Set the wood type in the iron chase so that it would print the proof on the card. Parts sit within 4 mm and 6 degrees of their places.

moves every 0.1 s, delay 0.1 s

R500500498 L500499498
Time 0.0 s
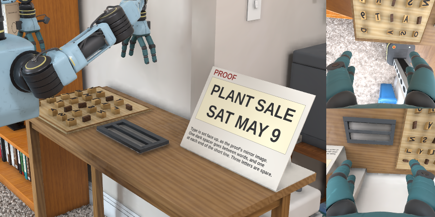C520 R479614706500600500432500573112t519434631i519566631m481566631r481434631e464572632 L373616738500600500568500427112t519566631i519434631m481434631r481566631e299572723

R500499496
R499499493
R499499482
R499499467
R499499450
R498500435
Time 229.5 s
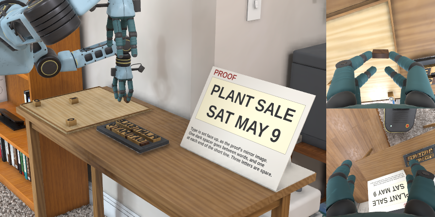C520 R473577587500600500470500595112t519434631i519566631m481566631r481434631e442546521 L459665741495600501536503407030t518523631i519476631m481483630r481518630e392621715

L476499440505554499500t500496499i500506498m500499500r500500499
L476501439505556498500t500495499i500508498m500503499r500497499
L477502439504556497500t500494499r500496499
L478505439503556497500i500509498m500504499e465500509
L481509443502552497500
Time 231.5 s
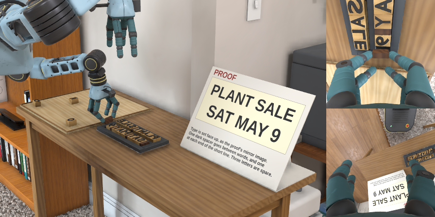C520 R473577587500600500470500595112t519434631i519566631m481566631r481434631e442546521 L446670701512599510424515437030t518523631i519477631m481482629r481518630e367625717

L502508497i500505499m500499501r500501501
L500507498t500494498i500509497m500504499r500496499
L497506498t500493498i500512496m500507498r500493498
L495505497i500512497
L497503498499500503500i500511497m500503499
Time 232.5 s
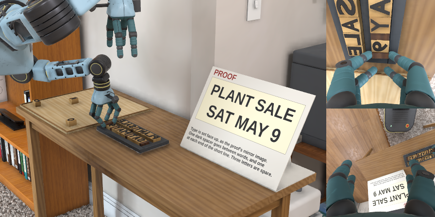C520 R473577587500600500470500595112t519434631i519566631m481566631r481434631e442546521 L447674700502600509423507437030t518522631i519476631m481484629r481516629e372626714

L500500500
Lt500496499i500507498m500499500r500501500
Li500508498m500501500r500499500
hold
Li500506499
L499500500499500499500t500499500i500502500m500499500r500501500
Lt500501500i500499500m500498500r500502500
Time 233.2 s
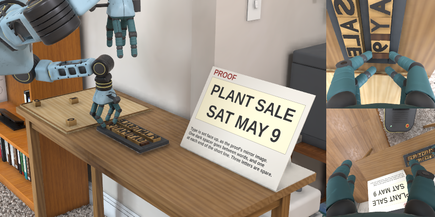C520 R473577587500600500470500595112t519434631i519566631m481566631r481434631e442546521 L447674700500600508423506437030t518523631i519476631m481483630r481517630e373626714

L499500500498500498500t500504500i500497500m500496500r500504500
L499500501498500498500t500504500i500496500m500495500r500505500
L499499501498500498500
L499496501t500502500
L499491501m500497500r500503500
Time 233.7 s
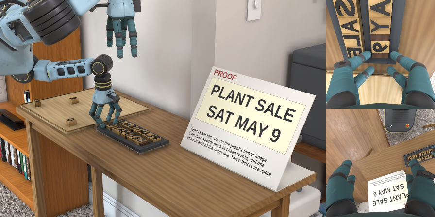C520 R473577587500600500470500595112t519434631i519566631m481566631r481434631e442546521 L447674700503600506423506437038t518527631i519472632m481478630r481523630e371626714

L499486501m500496501r500504501
L499483500
L499482500m500497501r500503501
L499487500
Li500500499
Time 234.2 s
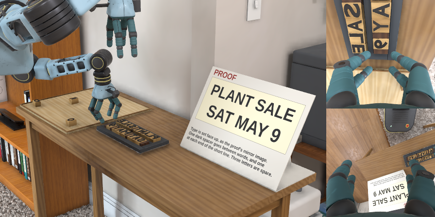C520 R473577587500600500470500595112t519434631i519566631m481566631r481434631e442546521 L447668700503600506423506437039t518528631i519472632m481474631r481527631e372626715

hold
hold
hold
L502497498499500500500t500506500i500494500m500493500r500507500
L506492495498500499500t500518500i500482500m500481500r500519500
L517481485496500498500t500519500i500481500m500480500r500520500
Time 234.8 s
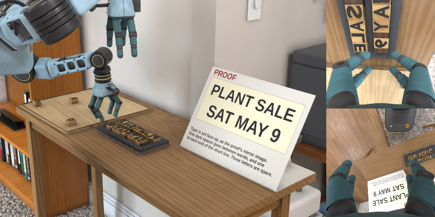C520 R473577587500600500470500595112t519434631i519566631m481566631r481434631e442546521 L448667699503600505423506437045t518531631i519470631m481470631r481530631e373626715

L529468476493500496500i500485500
L542455465490500495500
L551447458488501494500
L552445457487501494500
L547449460488501495500
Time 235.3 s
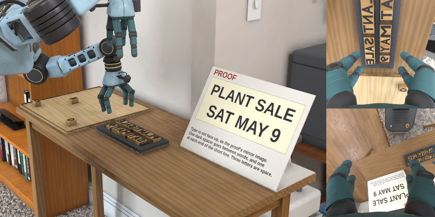C520 R473577587500600500470500595112t519434631i519566631m481566631r481434631e442546521 L461653688508600495423503436079t518548631i519452631m481453631r481547631e385626709

L534461470491500496500
L521475481494500497500
L510487490
hold
L501497499
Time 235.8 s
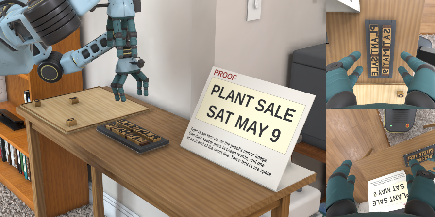C520 R473577587500600500470500595112t519434631i519566631m481566631r481434631e442546521 L473641678512598485423500437079t518548631i519452631m481453631r481548631e400622702

hold
hold
hold
hold
hold
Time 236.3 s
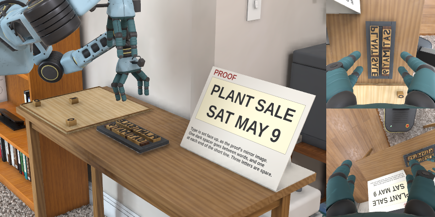C520 R473577587500600500470500595112t519434631i519566631m481566631r481434631e442546521 L474641678513598485423500437079t518548631i519452631m481453631r481548631e400622702

hold
hold
hold
hold
hold
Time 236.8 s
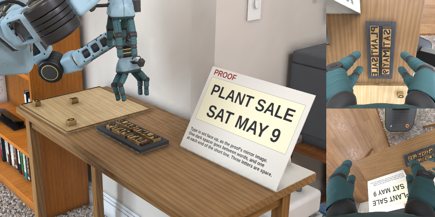C520 R473577587500600500470500595112t519434631i519566631m481566631r481434631e442546521 L474641678513598485423500437079t518548631i519452631m481453631r481548631e400622702

done
